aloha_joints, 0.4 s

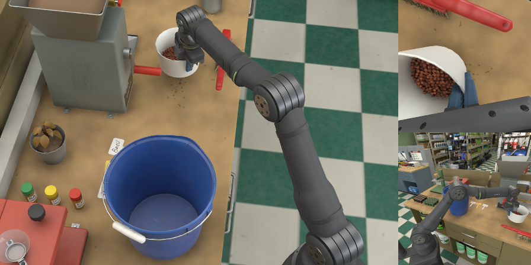R joints 5 50 47 0 78 -85, 734 -63 1015, 9 -2 -100, -98 17 -9, 3. Camera -215 653 2401, 43 -35 -83, -61 -79 2
[0.086, 0.873, 0.812, -0.008, 1.365, -1.482, 0.02]

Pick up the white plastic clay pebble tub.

[0.065, 0.840, 0.617, -0.026, 1.585, -1.358, 0.00]
